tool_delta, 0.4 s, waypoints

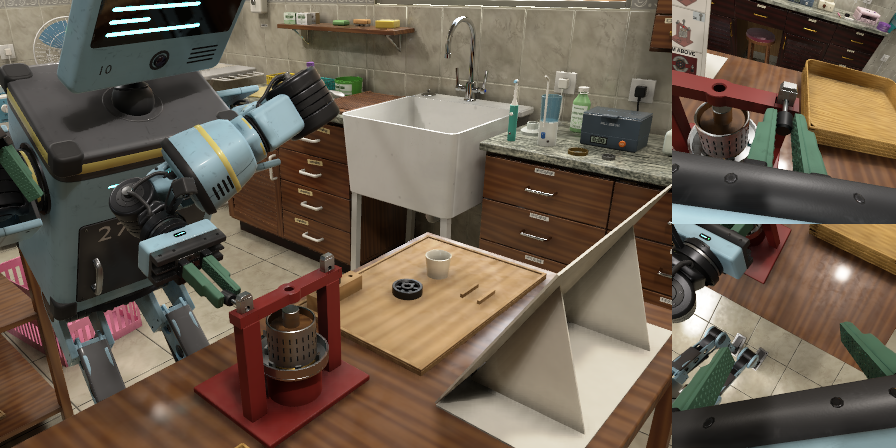R -409 254 671, 43 90 -2, -6 1 -100, 110. L -158 387 687, 68 34 -65, -69 0 -72, 16. Base. Camera 577, -1 39 92, 100 2 0

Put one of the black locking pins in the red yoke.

R500500500 L505499513500500500484 B500500500
